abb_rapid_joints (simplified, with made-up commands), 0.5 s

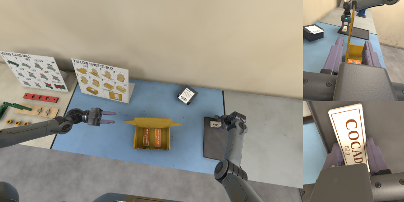R joints 14 11 29 55 -10 -72 71, 433 -494 17, 0 0 -100, -100 4 0, 44. L joints 54 67 -118 92 31 63 57, 349 234 289, 6 -100 0, -100 -6 0, 36. Torso joints 717. Base. Camera 216 6 944, 36 4 -93, 10 -99 0
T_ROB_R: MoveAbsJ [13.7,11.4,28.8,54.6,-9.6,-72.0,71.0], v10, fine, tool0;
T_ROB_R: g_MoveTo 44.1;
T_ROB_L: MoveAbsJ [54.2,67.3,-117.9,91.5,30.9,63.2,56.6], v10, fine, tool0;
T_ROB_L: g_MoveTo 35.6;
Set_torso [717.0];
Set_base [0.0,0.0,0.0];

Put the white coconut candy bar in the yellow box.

T_ROB_R: MoveAbsJ [5.9,4.7,31.3,78.4,-16.2,-85.7,66.2], v200, fine, tool0;
T_ROB_R: g_MoveTo 34.3;
